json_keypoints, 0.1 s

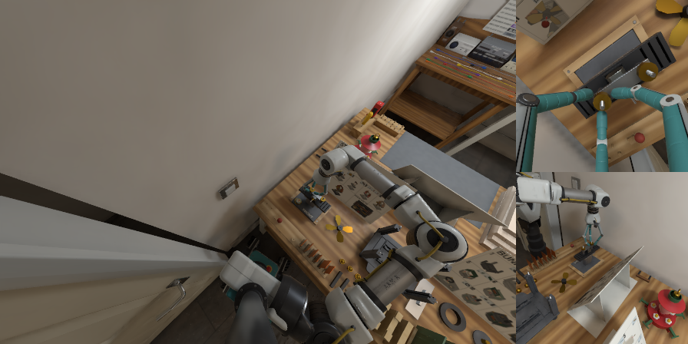R 532 -23 165, 0 0 -100, -99 -17 0, 29, tips 0 -21 199, 19 11 200, -18 10 199. Base. Camera 86 30 1023, 39 26 -88, 54 -84 0
{"arm": {"points": [531.8, -22.8, 285.2, 555.8, -18.5, 165.2, 507.4, -26.9, 165.3], "thumb": [0.0, -20.8, 199.1], "index": [18.7, 10.5, 199.6], "middle": [-18.0, 10.3, 199.4]}, "base": [0.0, 0.0, 0.000]}

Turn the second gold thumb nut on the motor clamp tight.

{"arm": {"points": [531.9, -22.4, 285.1, 548.8, -4.2, 165.1, 515.2, -41.0, 165.2], "thumb": [0.0, -21.7, 199.1], "index": [18.8, 10.6, 199.6], "middle": [-18.1, 10.3, 199.3]}, "base": [0.1, 0.0, 0.000]}
